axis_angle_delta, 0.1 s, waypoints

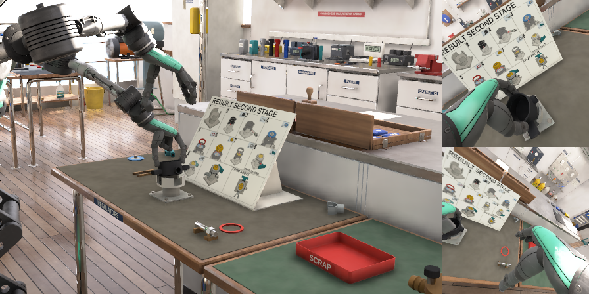R 522 -157 329, 0 0 -100, 100 0 0, 96, tips 15 -12 123, 21 106 124, 4 106 125, -13 107 122, -28 104 102. L 586 72 109, 4 -17 -98, -98 -19 -1, 64, tips 16 -7 124, 24 -87 125, 6 -87 125, -10 -43 56, -22 -42 51. Base. Camera 154 -1544 545, 34 91 -23, 94 -34 1

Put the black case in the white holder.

right position: 0.0 -0.1 0.0
left position: 0.2 -0.6 -1.0; rotation: 0.96 0.28 0.00 8.5; gripper: 4.9; thumb: 0.1 -3.0 -0.4; index: -0.1 1.6 -0.1; middle: 0.0 1.5 -0.2; ring: 0.0 0.0 0.0; little: 0.0 0.0 0.0
